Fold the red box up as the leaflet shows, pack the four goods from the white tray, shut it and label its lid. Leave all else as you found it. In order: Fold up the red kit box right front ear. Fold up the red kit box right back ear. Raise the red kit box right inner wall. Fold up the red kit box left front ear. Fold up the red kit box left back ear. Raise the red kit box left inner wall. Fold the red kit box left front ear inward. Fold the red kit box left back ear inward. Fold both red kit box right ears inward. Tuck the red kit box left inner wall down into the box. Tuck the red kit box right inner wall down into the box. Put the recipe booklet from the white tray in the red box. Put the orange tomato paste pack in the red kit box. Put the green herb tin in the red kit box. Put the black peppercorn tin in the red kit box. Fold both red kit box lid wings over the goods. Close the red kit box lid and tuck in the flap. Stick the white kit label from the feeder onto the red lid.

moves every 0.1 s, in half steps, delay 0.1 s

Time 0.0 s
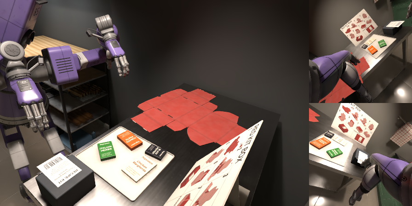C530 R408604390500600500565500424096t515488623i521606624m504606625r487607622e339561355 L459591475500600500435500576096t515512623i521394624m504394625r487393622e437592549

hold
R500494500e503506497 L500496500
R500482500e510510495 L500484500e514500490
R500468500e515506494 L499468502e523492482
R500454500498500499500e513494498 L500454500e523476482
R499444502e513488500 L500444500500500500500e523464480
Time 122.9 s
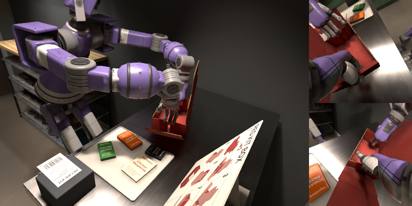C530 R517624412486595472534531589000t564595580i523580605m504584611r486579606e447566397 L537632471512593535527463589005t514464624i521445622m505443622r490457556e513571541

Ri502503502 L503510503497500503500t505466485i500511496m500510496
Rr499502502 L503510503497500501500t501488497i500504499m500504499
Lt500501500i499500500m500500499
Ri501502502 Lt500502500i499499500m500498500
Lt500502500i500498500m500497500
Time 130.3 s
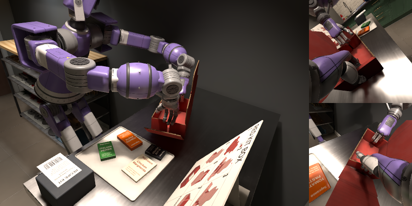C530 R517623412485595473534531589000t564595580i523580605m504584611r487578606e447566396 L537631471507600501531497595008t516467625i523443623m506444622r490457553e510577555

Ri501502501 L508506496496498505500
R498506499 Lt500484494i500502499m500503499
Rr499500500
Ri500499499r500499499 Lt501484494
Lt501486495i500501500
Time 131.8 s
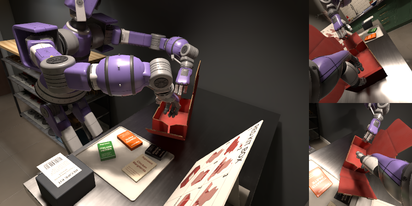C530 R513606399494600492557510582000t564595580i523580605m504584611r487578605e430562383 L538616468498600499520502598022t516472624i523435624m506436624r490458559e510572556

R462498422520528483500 L496502467502462501500t499507500i500491501m500492501r500501505
R453512411518528485500 L494508467502460501500t500504500i500497500r500501504
R448522401516526484500 L497508465500460500500t500501500i500502500
R446530402513524485500 L494520467500460500500
R463524433508516490500e456512488 L497544472500466500500
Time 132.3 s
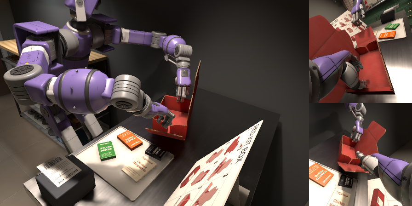C530 R503607378509599508574488566000t564595580i523580605m504584611r487578605e411568375 L537617460498600500485500599037t515479624i523427625m507428625r490459566e511570553

R483512469503508497500 L495572477500474500500
L496592486500486500500
L499596496500494500500
L498580499e496530494
L497554501
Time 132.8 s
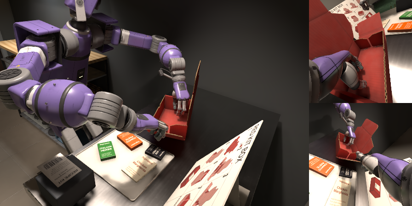C530 R500609372512599510578484561000t564595580i523580605m504584611r487578605e409568375 L536636456497600500469499595036t515479624i523428625m507427625r490459566e511578550

L500528500
hold
L499530504i501499500
Lt500499501
Lt500495500i500501500m500501500
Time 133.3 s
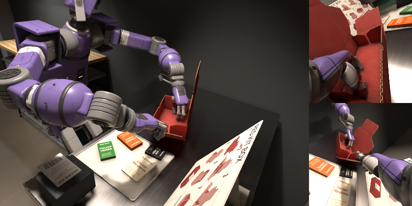C530 R499609372512599510578484561000t564595580i523580605m504584611r487578605e409568375 L536637455498600499469500595037t515481624i524429625m506428625r490459566e511578549

Lt501490499i500504500m500503500r500500497
Lt501486498i499506499m500505499
Rt505495503i500502504m500501500 Lm500505499r500500497
Rt512471519i500509514m501505505r500492498 Lt501485497r500500497
Rt501440537i501519518m501512510r501475487 Lt501486498
Rt468416540i501524512m501518512r503466476 Lr500500497
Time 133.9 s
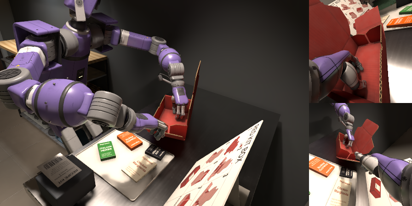C530 R499609372512599510578484561000t573579592i523588616m505588615r487573604e409568375 L536638456498600500469499595029t515478623i523433624m506434624r490459561e511578550

Rt446423525i500511505m501516508r503473467 Lr500499497
Rt455450507r502487475
Rt477476497i500500501 Lr500499498
Rt488491497r500499495 Lr500499498
R505504497t492498499i501500500m500499500 Lt501488498i501500500m500499500
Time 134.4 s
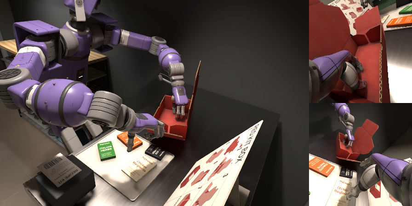C530 R499609372512599510578484561096t522490624i523605625m506606625r490541568e409568375 L536638456498600500469499595029t515478624i523434624m506434624r490458557e511578549

R508526503503498497500t495500500 Lt501492499i500498500m500498500r500499499
R510556508507494492500t498502501i500499500m500497500 Lt501494500i500497501m500497501
R510568509509494490500m500498500 Lt501496500m500497501r500500501
R508562507507494492500t500503501 Lt500497500i501496501m500497501r500501502
R512538514508494490500t500505501i500501499m500497500 Lt500497500r500501503
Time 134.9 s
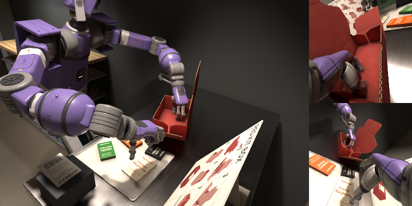C530 R501619374517597515574477563096t515490624i523600626m506604625r490540566e410575376 L536638456498600500469499595031t515479624i523433624m506432624r490457557e511578549

R518520527513492487500t500501500i500504499m500499500 Lt500498500m500497501r500501504
R525498540516486484500t500503500i500502499m500499500
R531482548519482481500t500515503i500497501m500492501r500500498 Li500496501r500501503
R534472556521480480500t500503500i500500499m500496500r501500500e532512513 Lm500497501r500501502
R536472562523478480500t500501500i501500500m500499500 Lt500498501r500501502
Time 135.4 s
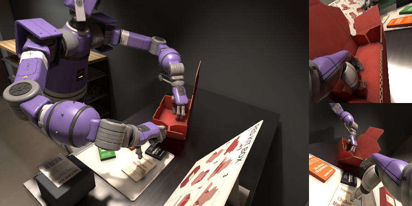C530 R506619384527592529563460567083t515501626i523599627m506598626r490540565e414580378 L536638456498600500469499595033t515479624i523432624m506431624r490459562e511578549

R539476568523476482500t500509500i500495501m500496500r500500499 Lr500500502
R539486572522478484500t501524500i500491501m500489500r500500497
R540494576519480487500t501532498i499487501m500485499
R538500578516484490500t502533494i499485499m500483498r500500497
R536506577513486494500t499487499i501504497m500499500r500500502
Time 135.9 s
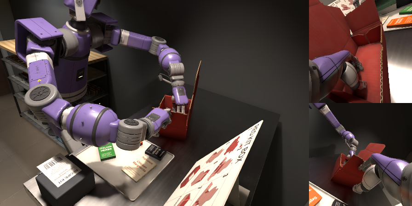C530 R515614403532580551543440567042t516526625i523581629m506585625r490540563e425586385 L536637455498600500469499595034t514480624i523431625m506430624r490459564e511578549

R533514578508488496500t499473501i502512496m500507501r500500503
R522522568505490497500i502515495 Lr500500501
R508528551502492501500t500494499i501506496m500499500
R505528535497492503500t500499499i501504497m500499499
R508522526490492505500t500501500i500497501m501499500
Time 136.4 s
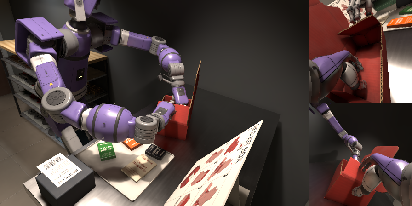C530 R520618420529576558535435568065t515508625i524589623m506586625r490540566e431591390 L536637455498600500469499595034t514480624i523431625m506430624r490459565e511578549

R511518518480490508500t500503500i500494502m501500500
R513516513473490512500t500509500i499491502m500497500r500500499
R510514508472492514500t501522498i499487501m500490499r500500498
R508514503475494513500t501524497i499488500m500489499r500500497
R508512503478494510500t500515498i499494500m500493500r500500497
